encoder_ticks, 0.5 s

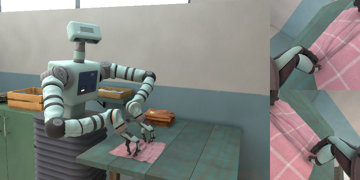R joints 39 45 -51 117 47 -94 94, 466 -150 817, 1 0 -100, 100 2 1, 13, tips 13 25 104, 18 49 105, 4 52 105. L joints 87 36 -104 108 59 -83 137, 463 53 812, -1 0 -100, -100 -2 1, 10, tips 13 -29 104, 17 -51 105, 4 -51 105. Torso joints 247. Base. Camera 944 -1212 1324, -40 90 -16, 91 41 3
2490,2563,1466,3374,2581,973,3123,13,13,25,104,18,49,105,4,52,105,3033,2458,870,3281,2716,1103,3609,10,13,-29,104,17,-51,105,4,-51,105,247,0,0,2048

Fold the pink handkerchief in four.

2494,2562,1468,3375,2592,962,3124,23,13,21,104,18,58,105,4,58,105,3030,2456,868,3278,2713,1105,3608,11,13,-28,104,18,-53,105,4,-52,105,247,0,0,2048
